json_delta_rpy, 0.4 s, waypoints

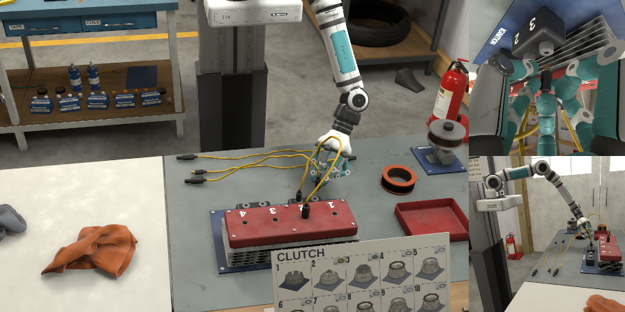R 709 163 136, 46 -45 -76, 85 -4 53, 27, tips 0 -31 147, 26 -8 108, 8 10 151, 12 -17 93, -14 -7 152. Base. Camera 1893 -261 1164, -79 11 -61, 14 99 0

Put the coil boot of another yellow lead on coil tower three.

{"arm": {"position": {"x": 2.1, "y": -1.9, "z": -4.2}, "rotation": {"roll": -0.7, "pitch": 2.5, "yaw": 0.0}, "grip": 0.07, "thumb": {"thumb_x": 0.0, "thumb_y": -0.7, "thumb_z": 0.6}, "index": {"index_x": 0.1, "index_y": -0.1, "index_z": 0.0}, "middle": {"middle_x": -9.8, "middle_y": -9.0, "middle_z": -6.3}, "ring": {"ring_x": -0.1, "ring_y": 0.1, "ring_z": 0.0}, "little": {"little_x": 12.1, "little_y": 8.2, "little_z": -6.1}}}
